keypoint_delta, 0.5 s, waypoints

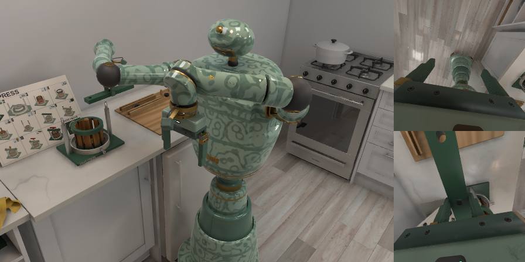R -404 677 1458, 0 100 0, 74 0 -68, 40. L -25 515 732, 0 100 0, -79 0 61, 110. Base. Camera 894, 1 52 85, 100 -2 0

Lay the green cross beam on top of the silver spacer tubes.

R422482350529501471470500525 L501500500499500500499500500 B500500500
